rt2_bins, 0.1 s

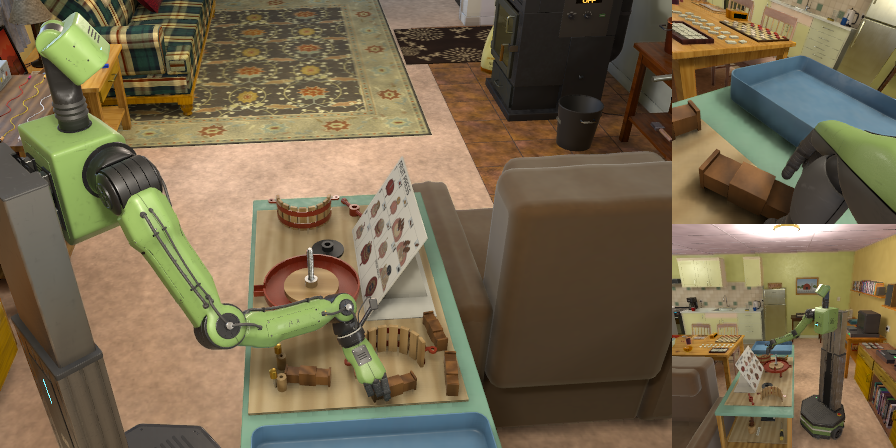R 411 -554 43, 26 -6 -96, -35 -94 -4, 29, tips 14 16 124, 15 77 125, 6 44 74, -10 40 66. Base. Camera -410 -1348 1292, 54 62 -57, 75 -66 -1

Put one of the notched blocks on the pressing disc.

0 128 128 128 128 128 128 194 128 130 128 128 126 128 128 128 128 128 128 128 128 128 128
